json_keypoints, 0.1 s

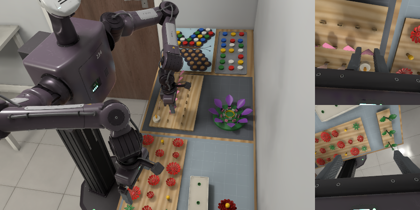R 441 -309 378, 0 0 -100, 0 -100 0, 110. L 323 220 109, 8 1 -100, 23 -97 0, 25. Base. Camera 756 -654 1191, -35 59 -73, 91 40 -11
{"right": {"points": [440.8, -308.9, 497.8, 440.6, -243.7, 377.9, 440.6, -373.7, 377.7]}, "left": {"points": [313.6, 218.1, 229.0, 327.8, 197.7, 109.4, 317.3, 241.9, 109.2]}, "base": [0.0, 0.0, 0.000]}

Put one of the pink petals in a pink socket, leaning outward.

{"right": {"points": [441.2, -308.6, 497.6, 441.1, -243.5, 377.7, 441.1, -373.5, 377.6]}, "left": {"points": [357.2, 240.8, 235.4, 373.7, 224.7, 115.8, 359.5, 264.0, 115.8]}}
